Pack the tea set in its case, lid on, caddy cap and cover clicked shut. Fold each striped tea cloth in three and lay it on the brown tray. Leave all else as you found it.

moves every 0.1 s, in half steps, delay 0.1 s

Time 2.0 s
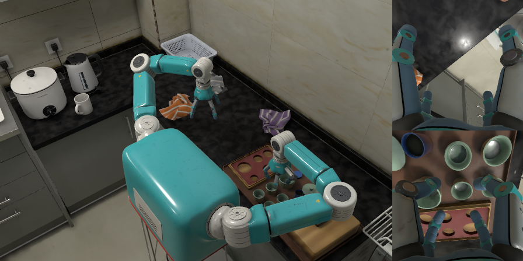C544 R561786473500600500407500537063t500462623i537500623m500537623r463500623e590732407 L491753551500600500557500418126t500573623i573500623m500427623r427500623e428713581

R480520515502486501500 L459500530
R486514511500490500500 L471500522
R493506506500494500500 L483498514
R497500501
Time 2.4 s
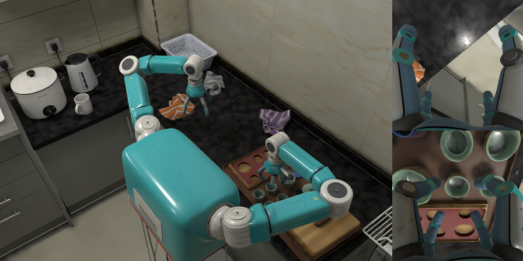C544 R557791476500600500404500528064t500461623i538500623m500538623r462500623e589736411 L483753557500600500557500418126t500573623i573500623m500427623r427500623e416714579

L498498499
R498498499
L498498499
hold
hold
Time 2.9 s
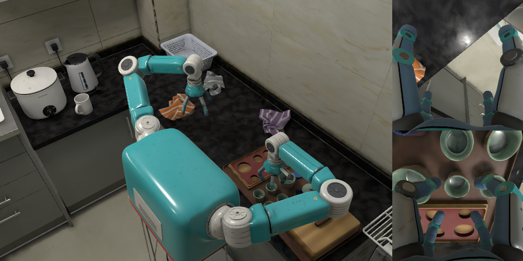C544 R557791476500600500404500528064t500461623i538500623m500538623r462500623e589736412 L483753558500600500557500418126t500573623i573500623m500427623r427500623e415714579

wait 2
R498494499 L498496499
hold
L498496499
L499496497
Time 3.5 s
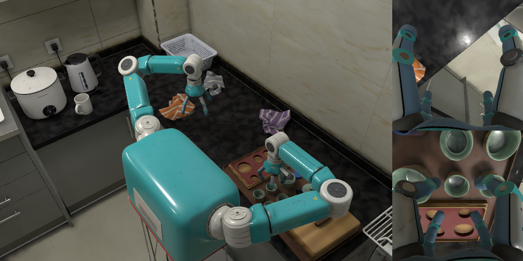C544 R557791476500600500404500528064t500461623i538500623m500538623r462500623e589736412 L483753558500600500557500418126t500573623i573500623m500427623r427500623e415714579

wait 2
R498500499
R498506499
R498516499
R500522500
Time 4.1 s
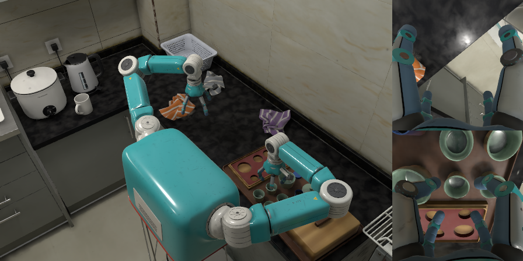C544 R557792476500600500404500528064t500461623i538500623m500538623r462500623e589736412 L483753558500600500557500418126t500573623i573500623m500427623r427500623e415714579

R500528500e499510502
R500532500
R498530499
R499528502 L498498499
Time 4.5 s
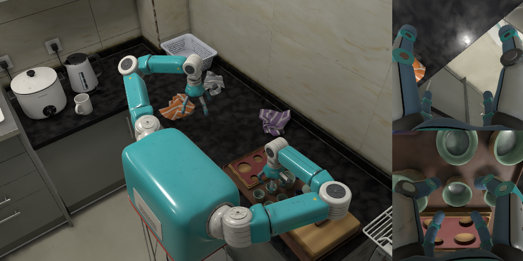C544 R557799476500600500404500528064t500461623i538500623m500538623r462500623e589739412 L483753557500600500557500418126t500573623i573500623m500427623r427500623e415714579

R499522502
R500516500
R498508499
R498502499
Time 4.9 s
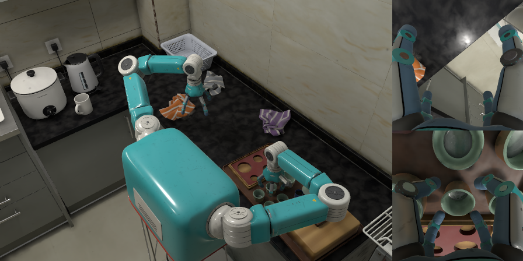C544 R557804477500600500404500528064t500461623i538500623m500538623r462500623e589742412 L483753558500600500557500418126t500573623i573500623m500427623r427500623e415714579

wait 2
Rt500505500i495500500m500495500r506500500
hold
Rt500505500i494500500m500494500
Rt500505500i494500500m500494500r506500500
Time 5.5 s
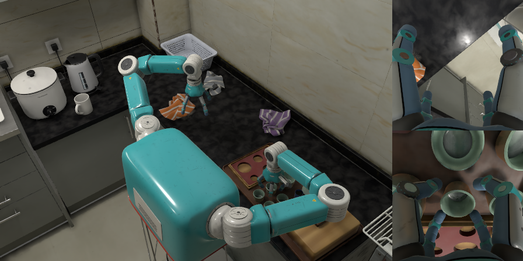C544 R557804477500600500404500528058t500465623i535500624m500535624r465500624e588743412 L483753558500600500557500418126t500573623i573500623m500427623r427500623e415714579

Rt500505500i494500500m500494500r506500500
Rt500505500i494500500m500494500r506500500
Rt500505500i494500500m500494500r506500500
Rt500505500i494500500m500494500r506500500
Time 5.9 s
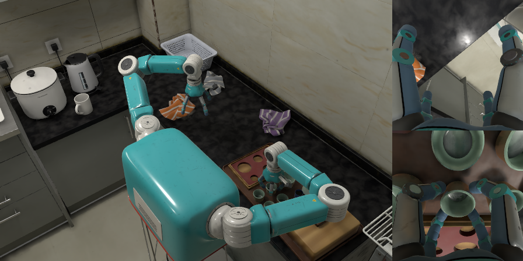C544 R557804477500600500404500528045t500470623i529500624m500529624r471500624e588743412 L483753558500600500557500418126t500573623i573500623m500427623r427500623e415714579

Rt500501500i498500499m500498499r503500499
Rt500505498i491500497m500491497r509500497
Rt500510496i485500494m500485494r515500494
Rt500512495i481500492m500482492r519500492
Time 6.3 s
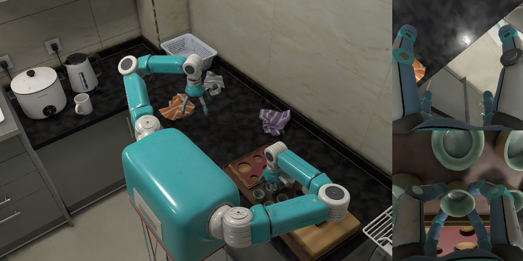C544 R557804477500600500404500528041t500473623i527500624m500527624r473500624e588742412 L483753558500600500557500418126t500573623i573500623m500427623r427500623e415714579

hold
hold
R498488499m500483493
R498476499
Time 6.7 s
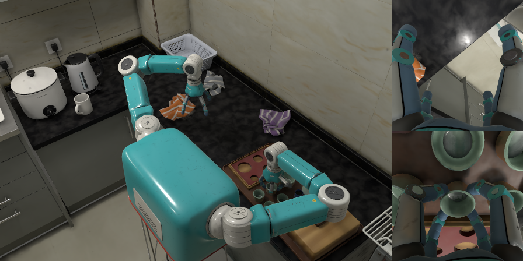C544 R557804477500600500404500528040t500473623i526500623m500526623r474500623e588743412 L483753558500600500557500418126t500573623i573500623m500427623r427500623e415714579

R500464500
R500456500
R500450504
R501450513
